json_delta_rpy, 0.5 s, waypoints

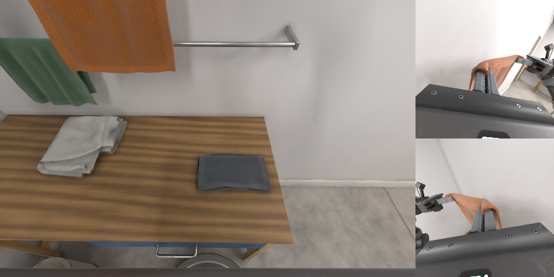R 520 109 1645, 67 75 -2, 75 -67 -2, 3. L 521 338 1645, 67 -74 -2, -74 -67 2, 3. Base. Head 0 52. Camera 125 0 1520, 61 0 -79, 0 -100 0

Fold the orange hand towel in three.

{"right": {"position": {"x": -0.1, "y": -0.3, "z": 0.0}, "grip": 0.02}, "left": {"position": {"x": -0.1, "y": -0.5, "z": -0.6}, "rotation": {"roll": 0.0, "pitch": 0.0, "yaw": 0.1}, "grip": 0.02}, "base": {"forward": 0.5, "left": 0.0, "turn_left": 0.0}}
